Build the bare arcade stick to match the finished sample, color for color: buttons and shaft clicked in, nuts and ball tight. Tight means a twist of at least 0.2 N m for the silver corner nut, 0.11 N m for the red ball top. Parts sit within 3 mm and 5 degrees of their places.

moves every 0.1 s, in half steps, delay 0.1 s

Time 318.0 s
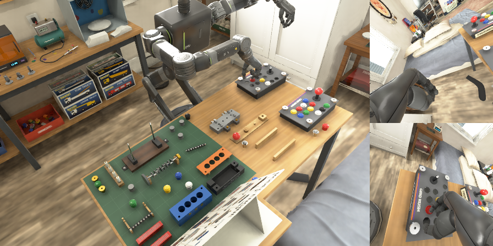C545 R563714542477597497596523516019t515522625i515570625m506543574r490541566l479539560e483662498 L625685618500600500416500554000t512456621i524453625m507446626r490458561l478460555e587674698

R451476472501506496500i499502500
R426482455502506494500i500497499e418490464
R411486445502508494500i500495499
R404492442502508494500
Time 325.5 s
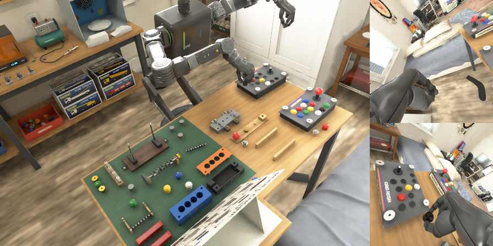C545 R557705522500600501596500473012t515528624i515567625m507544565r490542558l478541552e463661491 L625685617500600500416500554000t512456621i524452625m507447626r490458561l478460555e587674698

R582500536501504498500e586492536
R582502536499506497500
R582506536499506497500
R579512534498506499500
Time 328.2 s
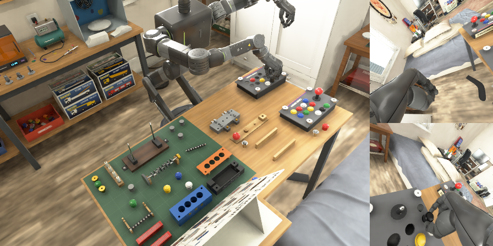C545 R593715538500600500594500465012t514528624i515566625m507544565r490542558l478541552e499665510 L625685617500600500416500554000t512456621i524452625m506447626r490458561l478460555e587674698

R497510501
R497508501 Lm500503499
hold
hold
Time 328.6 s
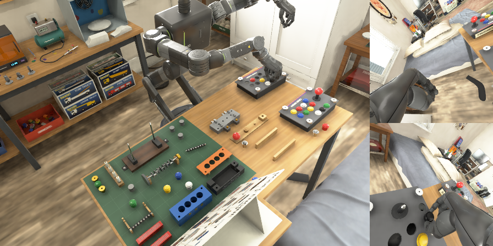C545 R593717538500600500594500465012t514528624i515567625m507544565r490542558l478541552e499666510 L625685617500600500416500554000t512456621i524452625m506447626r490458561l478460555e587674698

hold
Rt501503500i501497500
Rt500499500i500499500
Ri500501500
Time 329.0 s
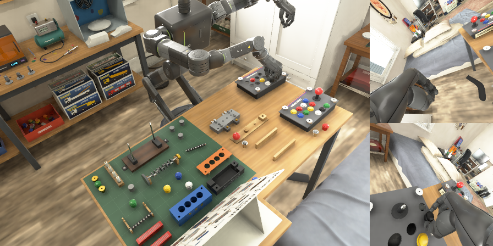C545 R593717538500600500594500465012t515529624i515568626m507544565r490542558l478541552e499666510 L625685617500600500416500554000t512456621i524452625m506447626r490458561l478460555e587674698

Rt500498500i500501500
Rt500498500i500502500
Rt500498500
Rt500498500m500500501r500500501l500499501
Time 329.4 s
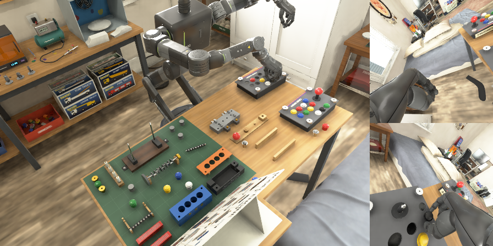C545 R593717538500600500594500465015t514526624i515570626m507544565r490542558l478541552e499666510 L625685617500600500416500554000t512456621i524452625m506447626r490458561l478460555e587674698

Rt500498501m500499505r500499504l501498503
R498492499501500503500t501498501m500499507l501498503
R500482500501500506500r500500504l501499505
R497474501504500512500t501499500m499500504r500501503
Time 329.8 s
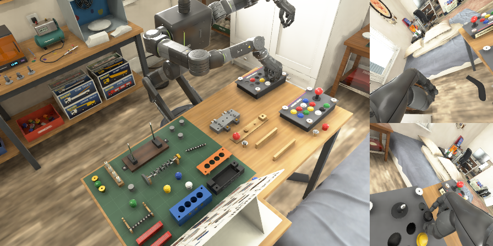C545 R593716537499600501594501465018t515524625i515570626m507543570r490541561l479539555e499666510 L625685617500600500416500554000t512456621i524452625m506447626r490458561l478460555e587674698

R491470503508500520500r500500502l500500503
R482474505509500526500m500500502r500500502l500500502
R478482507509500526500
R479496505508500520500r500499501
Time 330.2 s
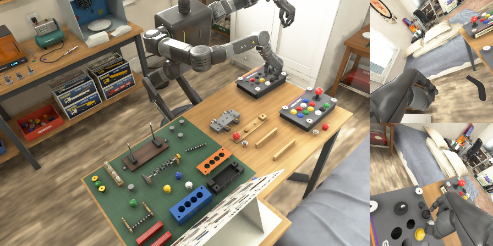C545 R591711538485599506592517465018t515523624i515571626m506543573r490541565l479539559e501663513 L625685617500600500416500554000t512456621i524452625m506447626r490458561l478460555e587674698

R485510504505500511500r500499501
R491518503
R494520501
R497514501
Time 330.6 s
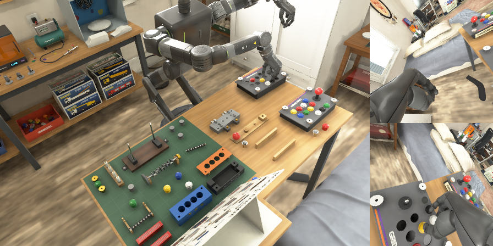C545 R589714539478597509591524466018t515523624i515570625m507543574r490540566l479539559e503664514 L625685617500600500416500554000t512456621i524452625m506447626r490458561l478460555e587674698

R496518499
R496516499i500503500
hold
Ri499505501
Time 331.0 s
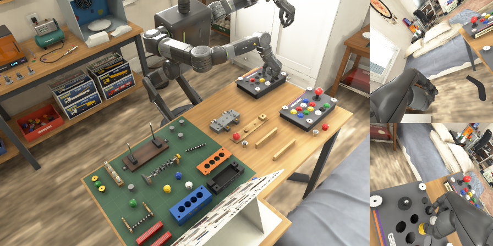C545 R589714539479597509591523465017t515523624i516567624m507543574r490540566l479539559e503664514 L625685618500600500416500554000t512456621i524452625m506447626r490458561l478460555e587674698

Ri499506502
hold
R494510501t500498500i499509502
R494500501i499510502e502492504
R491486496501502503500i499511502
R477480477500512500500
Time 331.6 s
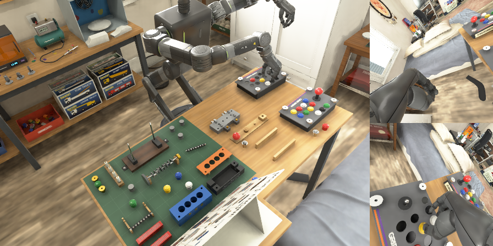C545 R588714539478597509591523465020t515522624i515570625m507543574r490540566l479539559e503664514 L625685618500600500416500554000t512456621i524452625m506447626r490458561l478460555e587674698

R460480456499520497500
R441484434498526496500i500496499
R430488421498526496500i501494499e435488446
R424490415498526499500
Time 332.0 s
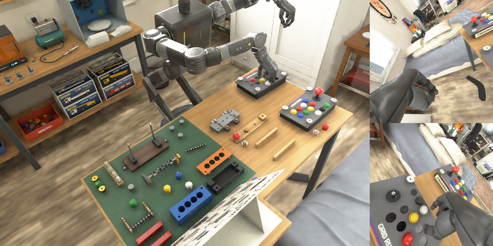C545 R580711529482598511585521453023t515521624i515576626m507543574r490540566l479539559e495662507 L625685617500600500416500554000t512456621i524452625m506447626r490458561l478460555e587674698

R423494417498526499500
R423496417497526498500i500499500
R426496416498526496500
R426496416498526499500e423494468
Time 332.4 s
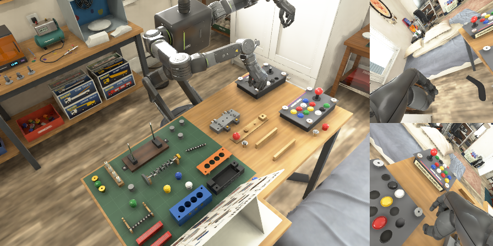C545 R565710512486598512576518437021t515521624i515572626m507543574r490540566l479539559e479661497 L625685617500600500416500554000t512456621i524452625m506447626r490458561l478460555e587674698

R424498415498526499500e422494472
R424498415497524498500e422496476
R423498414497526498500
R423498417497526498500
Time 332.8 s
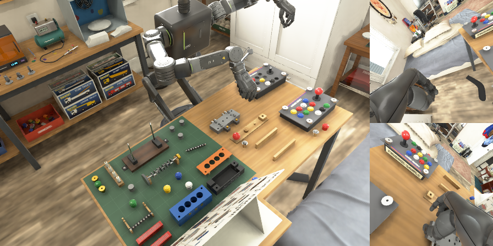C545 R550710495490599513564516425021t515521624i515572626m507543574r490540566l479539559e463660490 L625685617500600500416500554000t512456621i524452625m506447626r490458561l478460555e587674698

R423498417497526498500
R424500415496526499500
R424500415496526499500e433498496
R424500415497526498500e438496499
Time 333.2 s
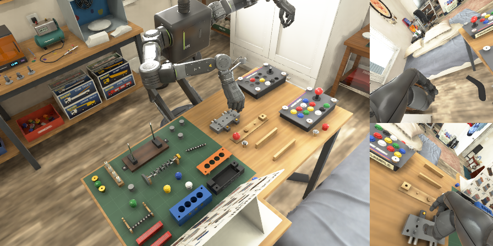C545 R535710478494599512549513414021t515521624i515572626m507543574r490540566l479539559e448662488 L625685617500600500416500554000t512456621i524452625m506447626r490458561l478460555e587674698

R424498415497526498500
R423500417496526499500
R423502417496526499500
R424502415496526499500
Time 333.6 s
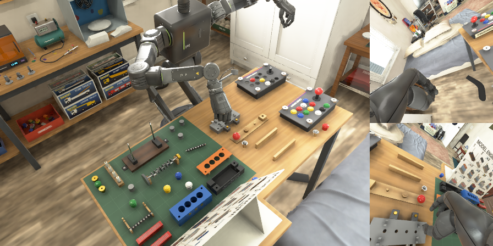C545 R520710461497599510532511406021t515521624i515572626m507543574r490540566l479539559e436662488 L625685617500600500416500554000t512456621i524452625m506447626r490458561l478460555e587674698

R426502416496526499500e461500505
R426502416496526499500e465498505
R424500415496526499500e469500506
R424502415496526499500e478504504
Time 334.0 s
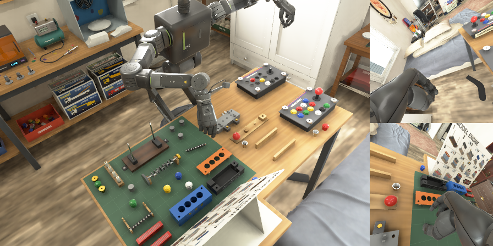C545 R505711443499600508514508401021t515521624i515572626m507543574r490540566l479539559e427663489 L625685617500600500416500554000t512456621i524452625m506447626r490458561l478460555e587675698

R423504417496526499500e481504504
R423506417496526499500e486504503
R428502418496526499500
R426504416494526501500
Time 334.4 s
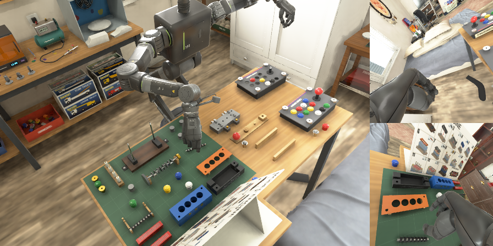C545 R490712426501600506496506400021t515521624i515572626m507543574r490540566l479539559e423663490 L625685617500600500416500554000t512456621i524452625m506447626r490458561l478460555e587674698

R427506419494526501500
R433508424494526501500
R441506434494526501500
R457506449494524501500
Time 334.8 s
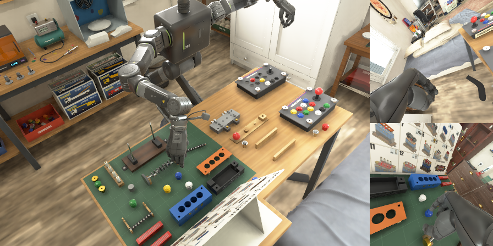C545 R476714410501600503478503403021t515521624i515572626m507543574r490540566l479539559e424665490 L625685617500600500416500554000t512456621i524452625m506447626r490458561l478460555e587674698

R467504466496524502500
R484502484496516502500
hold
hold
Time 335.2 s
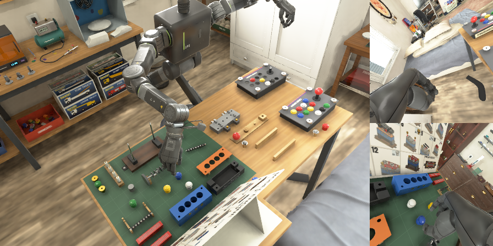C545 R470715403500600501465501407021t515521624i515572626m507543574r490540566l479539559e429666489 L625685617500600500416500554000t512456621i524452625m506447626r490458561l478460555e587674698

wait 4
R500498500
R502498501
hold
hold
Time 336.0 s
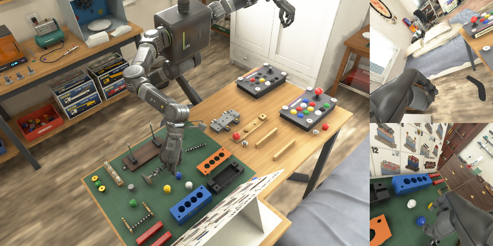C545 R471715403500600500465500406021t515521624i515572626m507543574r490540566l479539559e429666489 L625685617500600500416500554000t512456621i524452625m506447626r490458561l478460555e587674698

hold
R496508502e498496499
R496522502
R494534501
R496540502
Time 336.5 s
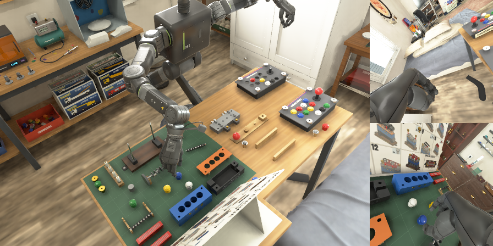C545 R471718403500600500465500406021t515521624i515572626m507543574r490540566l479539559e429666489 L625685617500600500416500554000t512456621i524452625m506447626r490458561l478460555e587674698

R497538501
R499530502
R499518502
R499510502
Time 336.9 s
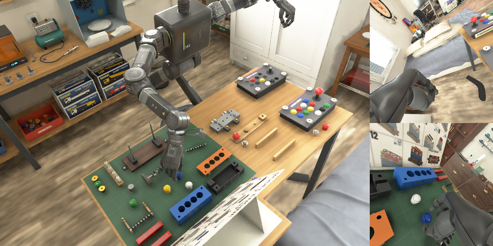C545 R470725403500600500465500406021t515521624i515572626m507543574r490540566l479539559e429669489 L625685617500600500416500554000t512456621i524452625m506447626r490458561l478460555e587674698

hold
hold
hold
Rt500505500i500494500
hold
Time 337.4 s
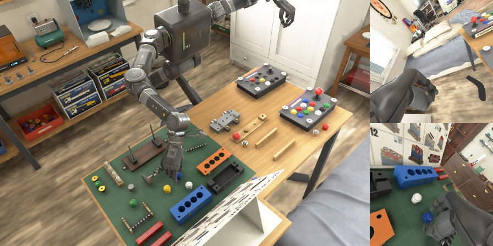C545 R470726403500600500465500406021t515521624i515572626m507543574r490540566l479539559e429670489 L625685617500600500416500554000t512456621i524452625m506447626r490458561l478460555e587674698

Rt500505500i500494500
Rt500504500i500494500
Rt500504500i500494500
Rt500503499i500496499
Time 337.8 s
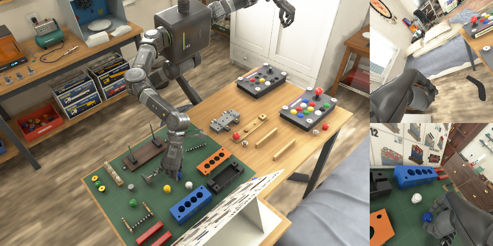C545 R470726403500600500465500406013t515526625i515566626m507543574r490540566l479539559e429670489 L625685617500600500416500554000t512456621i524452625m506447626r490458561l478460555e587674698

Rt500507498i501493497m500500498r500500498l500500498
Rt500508498m500500497r500500497l501500497
R499490502500498500500t500509498i501492498m500500497r500500497
R499476502500494500500m500500497r500500497l501501497
R503456507500488500500t501509498m500500497r500500497
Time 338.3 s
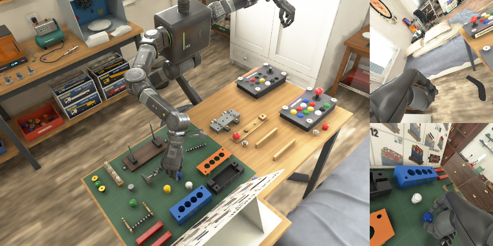C545 R470726403500600500465500406012t515527624i515565625m507543571r490540563l479539557e429670489 L625685617500600500416500554000t512456621i524452625m506447626r490458561l478460555e587674698

R509438516500484500500
R520428531500482500500m500500497r500501497l500500498
R534428547500480500500e470468509
R542438560501480498500m500500497l500501498
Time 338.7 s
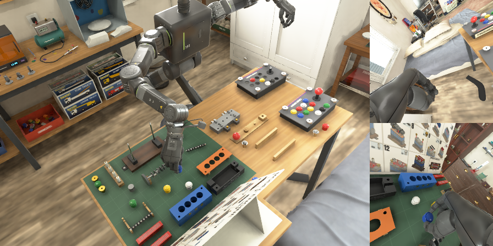C545 R473715406500600500475500403012t515527624i515565626m507543568r490540560l479540554e425666489 L625685617500600500416500554000t512456621i524452625m506447626r490458561l478460555e587674698

R546452567501480498500
R552464573500480500500m500501498r500501499
R553470575502480501500
R555476576502480501500
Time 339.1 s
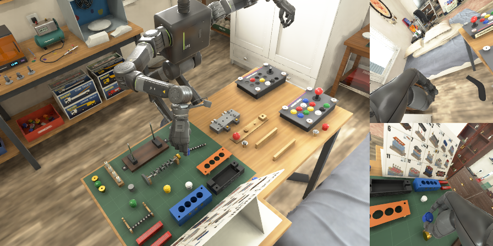C545 R482705420500600500489500401012t515527624i515565626m507544565r490541558l479541552e420662491 L625685617500600500416500554000t512456621i524452625m506447626r490458561l478460555e587674698

R555482576501480498500e500492500
R558488578501480498500e506490499
R557490577503480499500e511490498
R557492577502480501500e514490497
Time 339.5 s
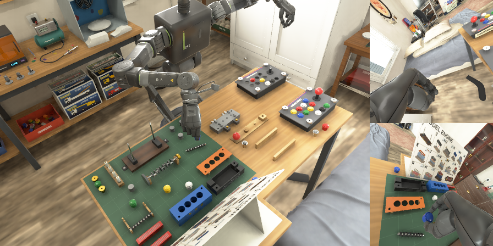C545 R494701435500600500503500400012t515527624i515565626m507544564r490542558l479541552e420660491 L625685617500600500416500554000t512456621i524452625m506447626r490458561l478460555e587674698

R556494578500480500500
R557496577500480500500
R557498577501480498500
R555500576503480499500
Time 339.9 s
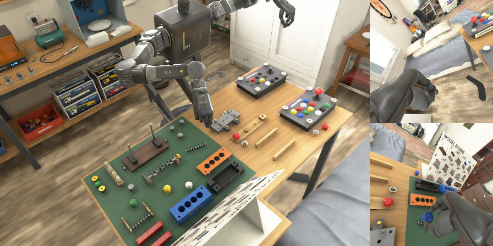C545 R506700451500600500517500401012t515527624i515565626m507544564r490542558l479541552e423659490 L625685617500600500416500554000t512456621i524452625m506447626r490458561l478460555e587674698

R556502578502480501500 Lm500502499
R556502578500480500500e538494494
R557504577500480500500e542492495
R555504576501480498500e544494496
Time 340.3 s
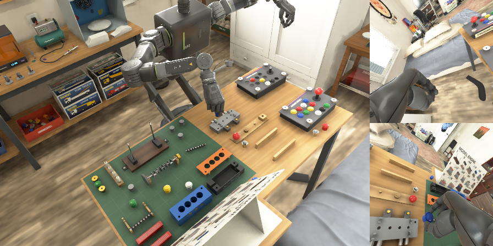C545 R518701467500600500531500405012t515527624i515565626m507544564r490542558l479541552e430659489 L625685617500600500416500554000t512456621i524452625m506447626r490458561l478460555e587674698

R556506578501480498500e553498497
R555508576501480498500e552496499
R555508576500480500500e556500499
R555508576500480500500e559502501
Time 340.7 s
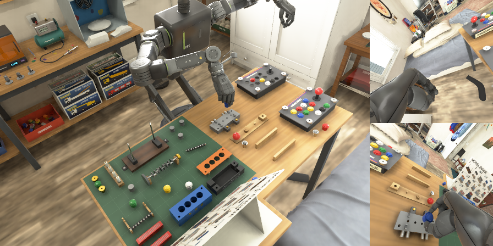C545 R530702482500600500544500410012t515527624i515565626m507544564r490542558l479541552e440658488 L625685617500600500416500554000t512456621i524452625m506447626r490458561l478460555e587674698

R556508578500480500500e561502502
R555508576501480498500e563500506
R554510577501480498500
R554510577500480500500
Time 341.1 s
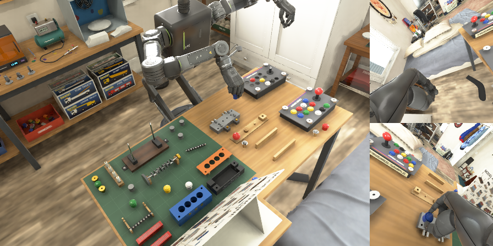C545 R541704498500600500556500417012t515527624i515565626m507544564r490542558l479541552e453658489 L625685618500600500416500554000t512456621i524452625m506447626r490458561l478460555e587674698

R554510577500480500500
R553512575500480500500
R553512575501480498500e566502523
R553512575501480498500e567500526
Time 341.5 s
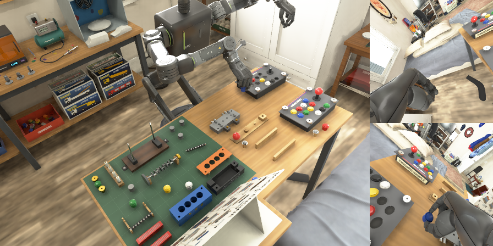C545 R553707514500600500567500426012t515527624i515565626m507544564r490542558l479541552e467659492 L625685617500600500416500554000t512456621i524452625m506447626r490458561l478460555e587674698

R551510571501480498500e563500528
R542508560500480500500e552508523
R530504545500480500500e535508516
R517504528501484498500e519506511
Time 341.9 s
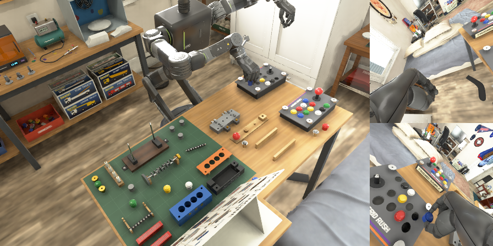C545 R564709528500600500577500436012t515527624i515565626m507544564r490542558l479541552e480660497 L625685618500600500416500554000t512456621i524452625m506447626r490458561l478460555e587674698

R507498512
hold
hold
hold
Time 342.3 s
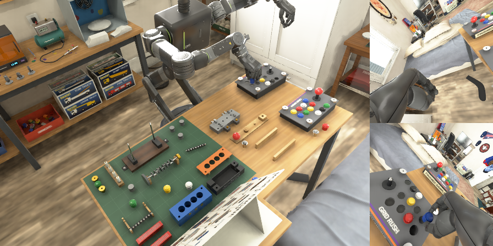C545 R566710531500600501581500442012t515527624i515565626m507544564r490542558l479541552e482660498 L625685617500600500416500554000t512456621i524452625m506447626r490458561l478460555e587674698

hold
hold
R496498499
hold
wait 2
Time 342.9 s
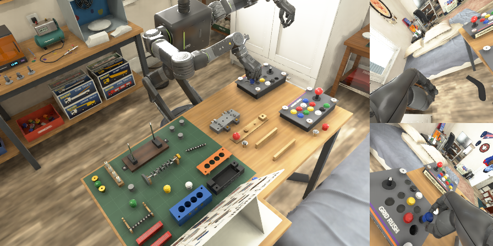C545 R566710531500600501581500442012t515527624i515565626m507544564r490542558l479541552e482660498 L625685617500600500416500554000t512456621i524452625m506447626r490458561l478460555e587674698

R497506501
R499516502498500499500
R499520502
R497516501
R497514501
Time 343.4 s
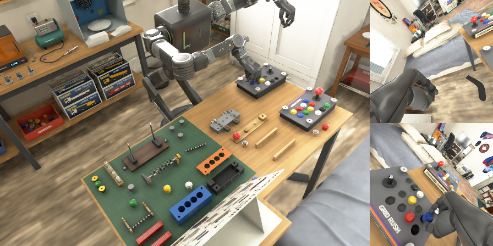C545 R567713532500600500581500442012t515527624i515565626m507544564r490542558l479541552e482662498 L625685617500600500416500554000t512456621i524452625m506447626r490458561l478460555e587674698

R497512501
R498510499
R498508499
hold
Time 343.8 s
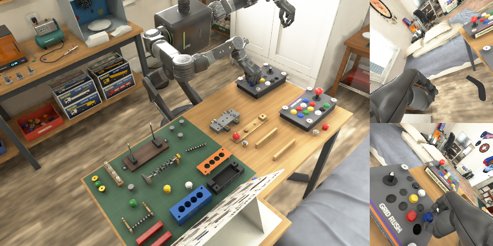C545 R566716532500600500581500442012t515527624i515565626m507544564r490542558l479541552e482664498 L625685617500600500416500554000t512456621i524452625m506447626r490458561l478460555e587674698

hold
R497498501
hold
hold
Rt501504499i501496499
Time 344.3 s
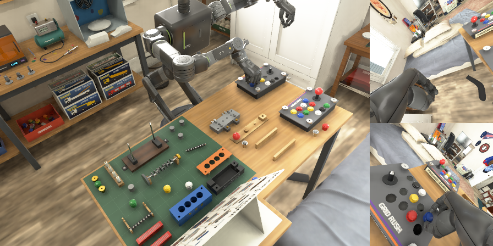C545 R567717531500600500581500442012t515527624i515565626m507544564r490542558l479541552e482664498 L625685617500600500416500554000t512456621i524452625m506447626r490458561l478460555e587674698

Rt500499500i500499500
Ri500501500
Rt500499500i500502500
Rt500498500i500502500
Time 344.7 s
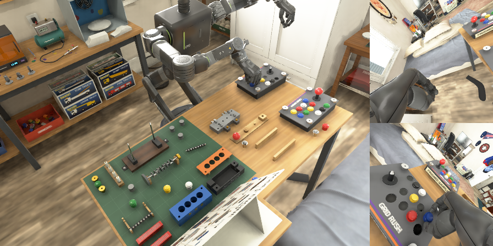C545 R566717531500600500581500442015t515526624i515566626m507544564r490542558l479541552e482664498 L625685617500600500416500554000t512456621i524452625m506447626r490458561l478460555e587674698

Rt500497500i500503500
Rt500497500i500504500m500500502r500500501l500500501
Rt500499500m500499505r500499504l500499502
Rm500499507l501497503
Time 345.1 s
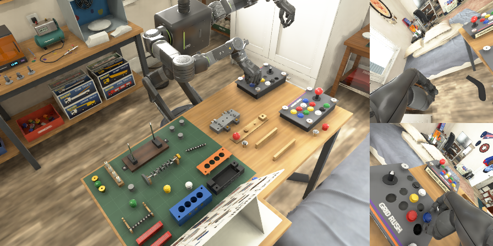C545 R566717531500600500581500442019t515523624i515570626m507544565r490542558l479541553e482664498 L625685617500600500416500554000t512456621i524452625m506447626r490458561l478460555e587674698

Rm499500506r500500504l501497503
R497492501501500503500m499500504r500501503l501499503
R498482499504500505500i500499500r500500502l500500502
R497474501508500510500m500500502r500500502
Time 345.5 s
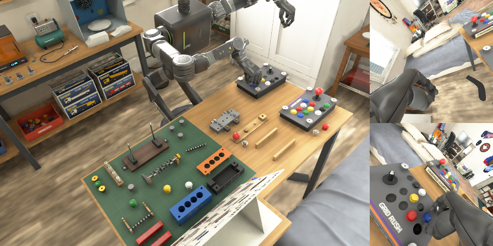C545 R566716532499600500581501442019t515523624i515572626m506543573r490541563l479538557e482664498 L625685617500600500416500554000t512456621i524452625m506447626r490458561l478460555e587674698

R491472503512500518500l500500501
R484474509516500523500r500500502l500500501
R479482513516500523500r500499501
R479496513512500518500l500501501
